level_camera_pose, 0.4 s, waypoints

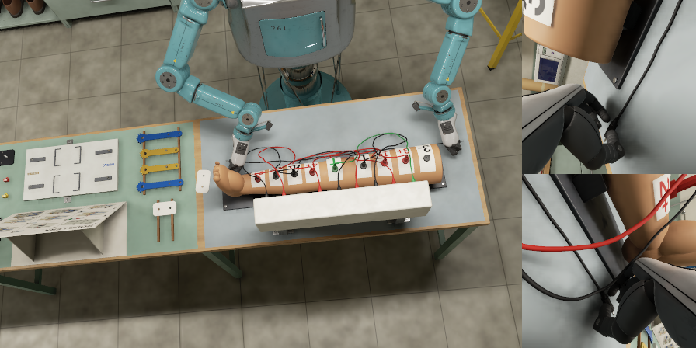R -337 1806 642, -46 89 5, -11 -1 -99, 8, tips 18 31 106, 18 64 108, 6 43 74. L 425 1804 678, 45 89 3, -7 0 100, 8, tips 17 -30 106, 18 -64 108, 6 -43 74. Base. Camera 1808, -12 94 31, 99 13 0
R416952411454589505489499401008t500500500i500500500m500500500 L606951419545589503493500600008t500500500i500500500m500500500 B500500500

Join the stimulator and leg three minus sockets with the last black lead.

R416953411455589504489499401008 L606953419545589502494501600008t500500501i500500501
